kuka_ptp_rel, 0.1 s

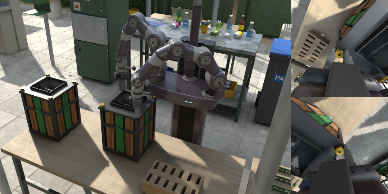R joints 90 0 45 119 1 17 -55, 59 -437 373, 0 0 -100, -59 -80 0, 28. L joints -57 35 24 81 0 41 -4, 301 -187 374, 0 0 -100, -87 -49 0, 28. Torso joints 774. Base. Camera 1524 463 1323, -77 -38 -51, -45 89 2

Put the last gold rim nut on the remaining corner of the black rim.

R: PTP_REL {A1 -0.05, A2 0.10, A3 -0.16, A4 0.15, A5 -0.12, A6 -0.12, A7 11.31}
R: GRIP(0.5)
L: PTP_REL {A1 -0.09, A2 0.02, A3 0.02, A4 -0.07, A5 -0.20, A6 0.06, A7 -11.39}
L: GRIP(18.7)
